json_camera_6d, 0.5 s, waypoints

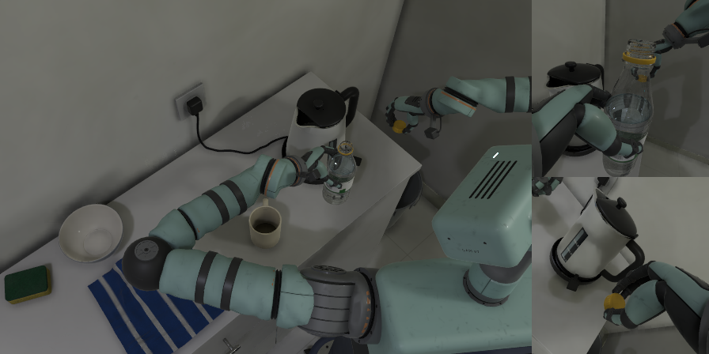R 317 -122 1204, 0 52 86, -72 -60 36, 23, tips 12 21 104, 18 55 104, 3 57 105. L 163 -11 1122, 77 43 48, -16 85 -51, 51, tips 12 -8 105, 17 -72 105, 3 -71 105. Camera 1163, 0 -52 -86
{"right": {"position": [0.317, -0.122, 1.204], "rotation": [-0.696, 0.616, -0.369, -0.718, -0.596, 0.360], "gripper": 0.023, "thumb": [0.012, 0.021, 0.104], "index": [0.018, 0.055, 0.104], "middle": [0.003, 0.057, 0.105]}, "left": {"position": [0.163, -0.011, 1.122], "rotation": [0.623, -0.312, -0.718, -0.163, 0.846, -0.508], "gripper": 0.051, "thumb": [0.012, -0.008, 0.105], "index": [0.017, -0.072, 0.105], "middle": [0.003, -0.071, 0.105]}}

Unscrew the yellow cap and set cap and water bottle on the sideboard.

{"right": {"position": [0.327, -0.088, 1.298], "rotation": [-0.816, 0.501, -0.290, -0.579, -0.699, 0.421], "gripper": 0.008, "thumb": [0.015, 0.050, 0.093], "index": [0.017, 0.040, 0.099], "middle": [0.004, 0.045, 0.100]}, "left": {"position": [0.076, -0.052, 1.094], "rotation": [0.628, -0.446, -0.637, 0.084, 0.853, -0.515], "gripper": 0.037, "thumb": [0.014, -0.034, 0.099], "index": [0.017, -0.054, 0.104], "middle": [0.004, -0.062, 0.104]}}
